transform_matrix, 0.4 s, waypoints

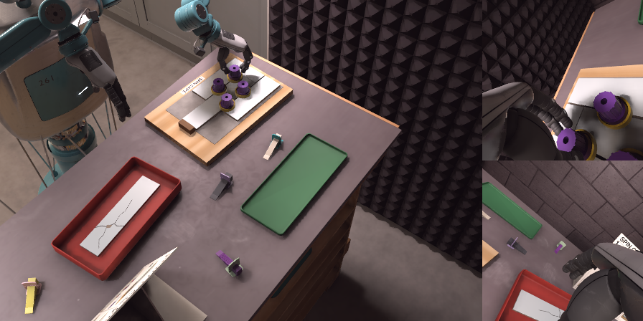R 508 -27 250, 0 0 -100, 100 0 0, 96, tips 15 -12 123, 21 106 124, 4 106 125. L 484 382 67, 0 -1 -100, -50 -87 0, 32, tips 15 -24 124, 24 -70 125, 6 -70 125. Base. Camera 1367 -391 1130, -46 41 -79, 69 72 -3
right matrix: 0.000 1.000 0.000 0.508 1.000 0.000 -0.001 -0.027 -0.001 0.000 -1.000 0.250; gripper: 0.096; thumb: 0.015 -0.012 0.123; index: 0.021 0.106 0.124; middle: 0.004 0.106 0.125
left matrix: 0.868 -0.497 0.003 0.484 -0.497 -0.868 -0.005 0.382 0.005 0.003 -1.000 0.067; gripper: 0.032; thumb: 0.015 -0.024 0.124; index: 0.024 -0.070 0.125; middle: 0.006 -0.070 0.125
base: 0.000 0.000 0.000

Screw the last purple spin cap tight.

right matrix: 0.000 1.000 0.000 0.509 1.000 0.000 0.000 -0.027 0.000 0.000 -1.000 0.250
left matrix: 0.934 0.358 -0.001 0.483 0.358 -0.934 -0.003 0.382 -0.002 0.002 -1.000 0.067; thumb: 0.015 -0.023 0.124; middle: 0.006 -0.071 0.125
